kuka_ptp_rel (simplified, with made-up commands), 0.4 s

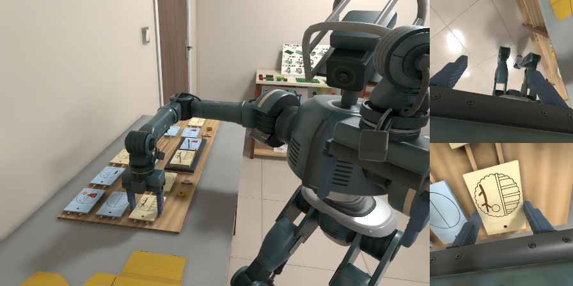R joints 88 60 -89 101 -91 89 -2, 464 -305 28, 0 0 -100, -68 73 0, 73. L joints -26 135 60 103 135 -100 51, 357 215 309, 0 0 -100, 0 -100 0, 110. Torso joints 252. Base. Camera 717 336 560, -55 -71 -43, -79 61 2

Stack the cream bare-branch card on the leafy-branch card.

R: PTP_REL {A1 2.56, A2 0.92, A3 1.71, A4 0.77, A5 2.03, A6 3.61, A7 -0.06}
R: GRIP(63.0)
